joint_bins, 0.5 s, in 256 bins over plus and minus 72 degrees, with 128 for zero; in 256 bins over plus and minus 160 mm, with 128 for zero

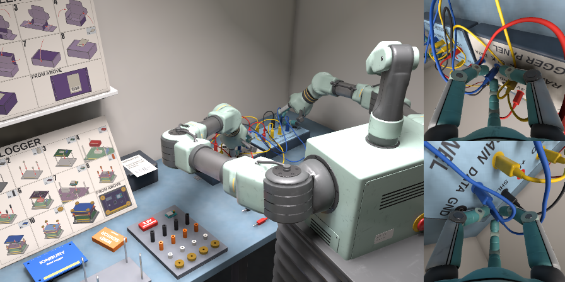R joints 81 30 -85 40 114 -54 -11, 784 -284 71, 56 29 -77, 68 38 63, 21, tips 0 -18 147, 16 9 147, -16 10 146. L joints 82 19 -92 78 84 -53 35, 670 -23 70, 45 -45 -77, -56 53 -64, 22, tips 0 19 146, 16 -10 147, -16 -10 147. Torso joints 368. Base. Camera -603 701 910, 78 -38 -49, -44 -90 0

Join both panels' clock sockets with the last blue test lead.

131 129 128 129 128 124 131 36 128 128 128 128 128 128 128 128 128 132 128 129 129 133 124 129 42 128 126 128 128 128 128 128 128 128 128 128 128 128
